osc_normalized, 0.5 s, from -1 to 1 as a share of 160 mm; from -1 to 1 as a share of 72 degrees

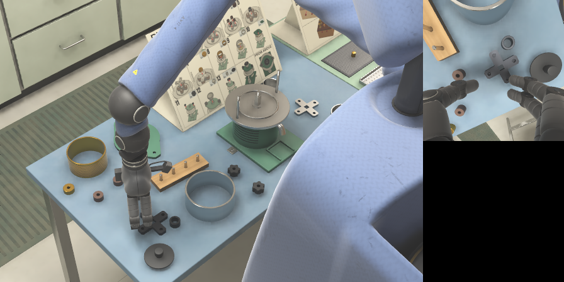R 640 108 46, 1 0 -100, -90 44 -1, 57, tips 0 -40 166, 15 39 167, -15 39 167. Base. Camera -312 582 1360, 57 -41 -71, -58 -82 1

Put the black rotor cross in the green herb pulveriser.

[-0.026, -0.024, 0.012, 0.001, -0.001, 0.663, 0.26, 0.000, 0.000, 0.000, 0.000, 0.000, 0.000, 0.000, 0.000, 0.000, 0.000, 0.000, 0.000]
